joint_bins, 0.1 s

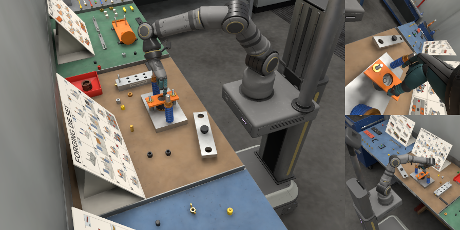R joints -17 30 -46 87 54 91 -129, 477 -27 121, 7 -1 -100, -1 100 -1, 47, tips 13 -3 105, 13 76 105, 5 37 62. Torso joints 521. Base. Camera 692 847 825, -20 -70 -69, -94 33 -5

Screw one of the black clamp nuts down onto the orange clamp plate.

120 130 126 119 133 128 145 100 128 131 128 128 124 128 128 128 128 128 128 128 128
